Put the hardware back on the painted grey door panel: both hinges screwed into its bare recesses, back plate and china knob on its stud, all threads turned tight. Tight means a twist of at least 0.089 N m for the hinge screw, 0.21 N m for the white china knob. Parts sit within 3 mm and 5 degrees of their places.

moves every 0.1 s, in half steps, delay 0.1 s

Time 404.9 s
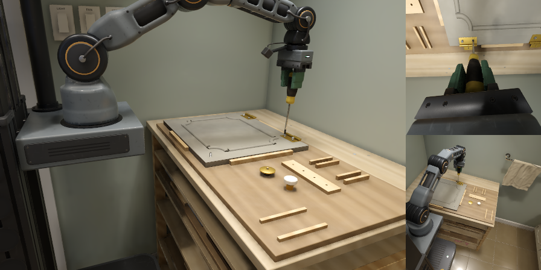C519 R571538481500600500434500575032e491475459

R499500502502390501500
R497500501503386499500
R497500498503384499500
R497498498500386500500
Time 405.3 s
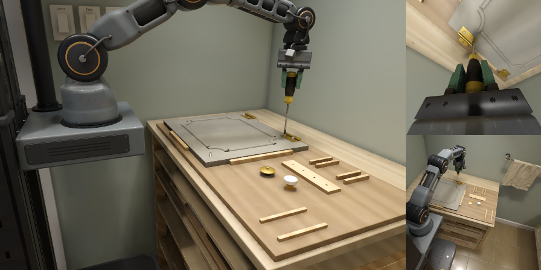C519 R570539481500600500401500489032e490474459

R498498499500384500500
R498500499502386501500
R498500496502384501500
R498500496502384501500
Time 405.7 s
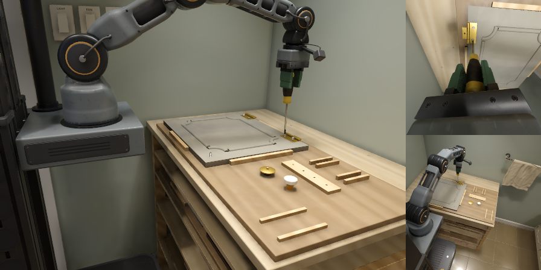C519 R570538481500600500436500423032e490473459

R499500497502386501500
R502500497502386501500
R502500497500386500500
R501500498500384500500
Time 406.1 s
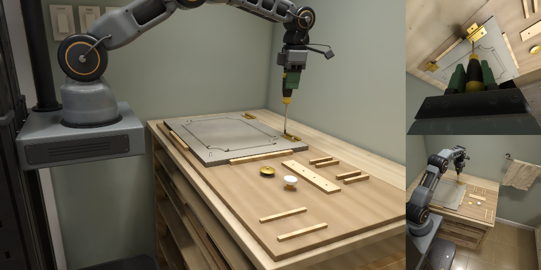C519 R570539480500600500517500401032e490473459

R501498498502386501500
R501498498502386501500
R503500499503386499500
R503500499503384499500
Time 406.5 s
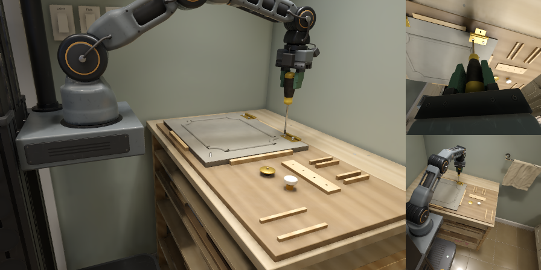C519 R570538480500600500586500450032e490474459

R503500499500386500500
R503498499500384500500
R503500502502392501500
R502506501502434501500
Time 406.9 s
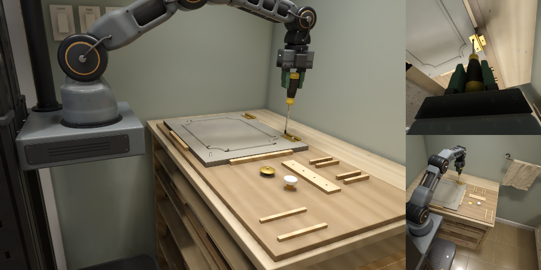C519 R571538480499600500595500532032e491475459

R500512500500476500500
hold
hold
hold
R498504499500548500500
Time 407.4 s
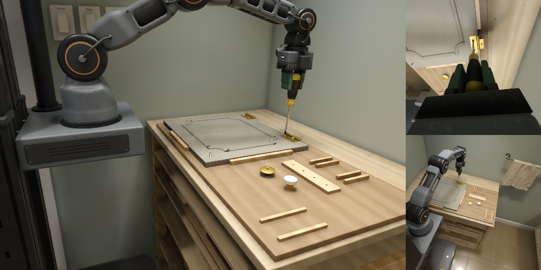C519 R571539480500600500591500542032e491475459

R498504499498596499500
R498504499498614499500
R498504499500616500500
R498504499500616500500
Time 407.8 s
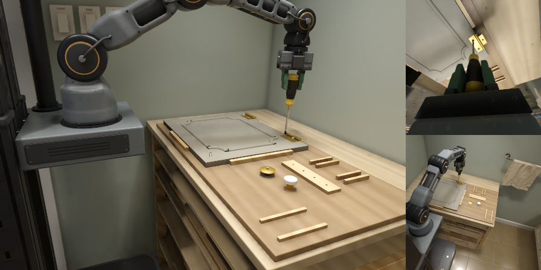C519 R571540480500600500597500477032e491474459

R497504501498616499500
R497504501497614501500
R497504501497614501500
R497504501500614500500
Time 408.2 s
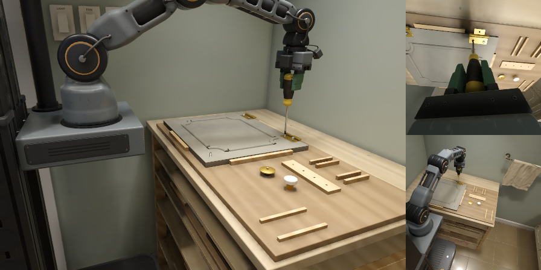C519 R570540480500600500546500411032e490474459

R499504502498614499500
R499504502499616502500
R501504503499616502500
R499504502497616501500
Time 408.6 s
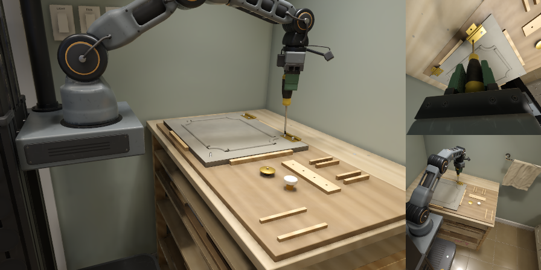C519 R570540481500600500463500407032e490474459

R499506502497616501500
R499506502500614500500
R502504501499614502500
R502504501499614502500
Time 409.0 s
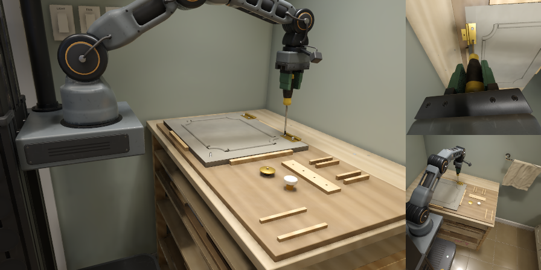C519 R570540481501600501405501468032e490474459

R502504501497614501500
R502504501497614501500
R502504501499612502500
R501504498500616500500
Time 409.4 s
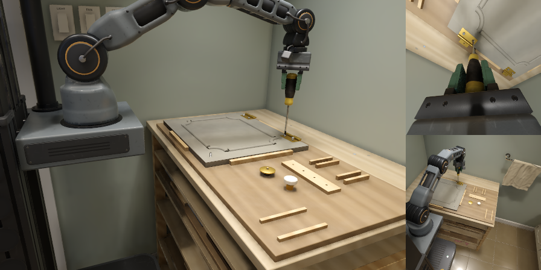C519 R571540481500600500413500550032e491475459

R501504498500606500500
R500498500499566502500
R500492500499518502500
R497492501500466500500
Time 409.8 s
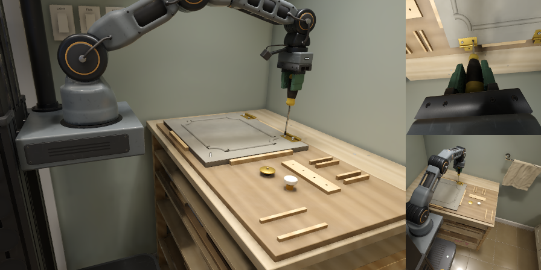C519 R571540481500600500457500590032e491475459

R497494501502426501500
R499498502502402501500
R499500502502390501500
R497500501503386499500
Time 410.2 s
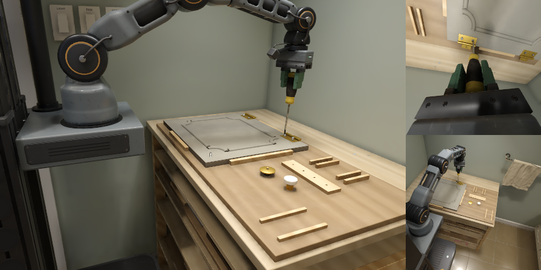C519 R571539481499600500415499552032e491475459

R496500500503386499500
R497498498500386500500
R499498497500386500500
R499500497502386501500
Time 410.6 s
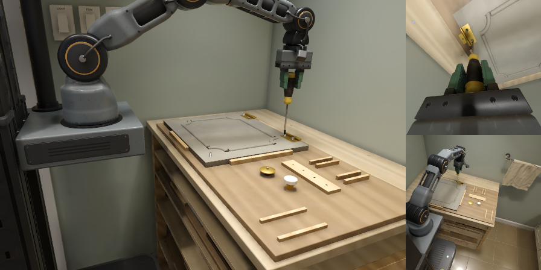C519 R570539481500600500405500468032e490474459

R498500496502386501500
R498498496502384501500
R499500497502384501500
R501500498502384501500
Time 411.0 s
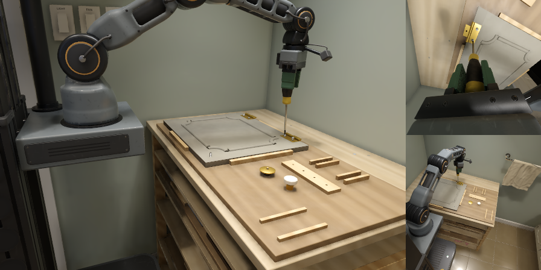C519 R570539481500600500463500407032e490473459

R501500498500386500500
R501500498501386498500
R501500498502386501500
R504498498502384501500
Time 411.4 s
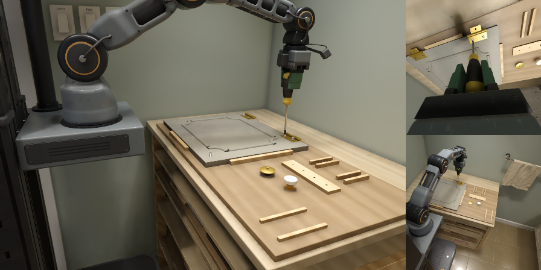C519 R570539480500600500548500412032e490473459

R504500498502386501500
R503500499502386501500
R502498501501384498500
R502498501501386498500
